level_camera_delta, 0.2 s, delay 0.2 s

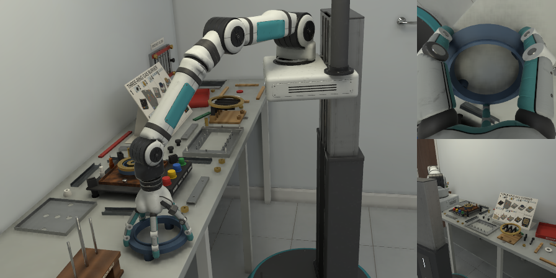R -196 708 1080, 0 100 0, -96 0 28, 158, tips 0 -92 145, 86 -28 145, 53 72 146, -53 72 146, -85 -27 146. Base. Camera 735, -3 37 93, 100 8 0

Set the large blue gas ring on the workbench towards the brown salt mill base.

R501502500500500500500t500498500i502499500m501502500r499502500l498499500 B500500500
